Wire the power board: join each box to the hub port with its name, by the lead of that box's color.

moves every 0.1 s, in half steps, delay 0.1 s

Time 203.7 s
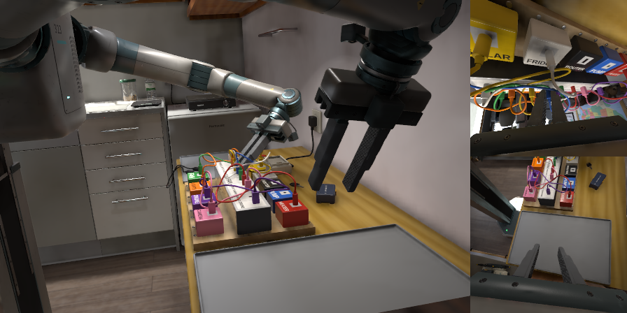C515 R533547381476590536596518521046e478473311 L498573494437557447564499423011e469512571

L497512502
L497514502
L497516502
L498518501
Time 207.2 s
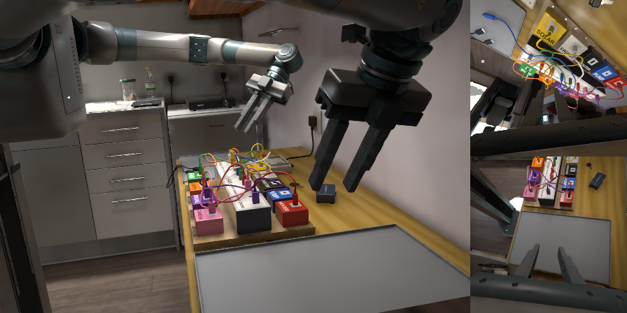C515 R533547381476590536596518521046e478473311 L501550511442574465575530441025e469490578

L461516603563468497500e466448541
Re505498504 L461518603562468495500e462452537
L461518603561468494500e463458536
L462518604560466492500
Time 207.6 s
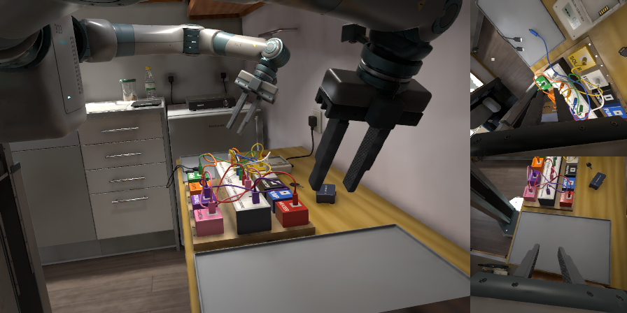C515 R533547381476590536596518521046e478474311 L495553527448584483583546469025e462481586

L462518604561464489500
L462520604562464486500
L461520603561464485500
L464528599559464481500
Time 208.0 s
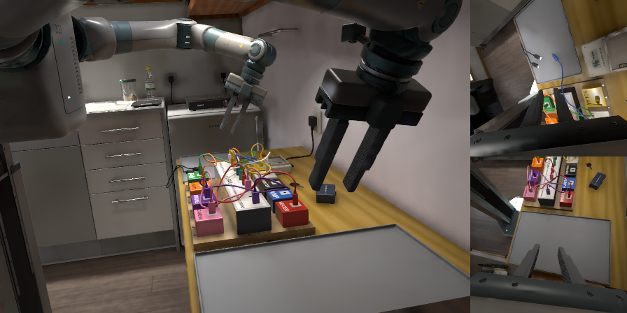C515 R533547381476590536596518521046e478473311 L489557544454589503589546502025e455476592

L467538592558464479507
L470556583556464476500e486504511
L476576568555464474509e502516499
L480600552552466474500
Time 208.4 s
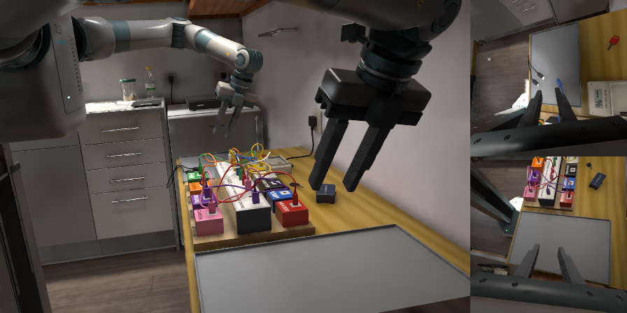C515 R533547381476590536596518521046e478473311 L484564558462590523590530533041e450474596

L486616534549468473505
L491610520539474476500
L496594509530480480500
L498560504518488487500
